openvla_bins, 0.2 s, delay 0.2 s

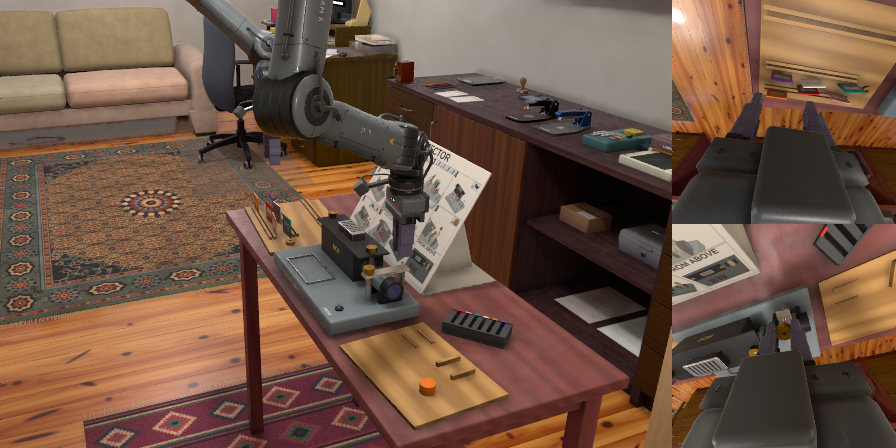R 135 48 1376, -1 92 39, 26 38 -89, 20. L -173 -181 1834, -1 92 39, 29 37 -88, 59. Base. Camera 718, 1 -92 -39

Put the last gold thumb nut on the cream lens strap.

128 135 131 129 127 126 0 128 128 128 128 128 128 161 128 128 128
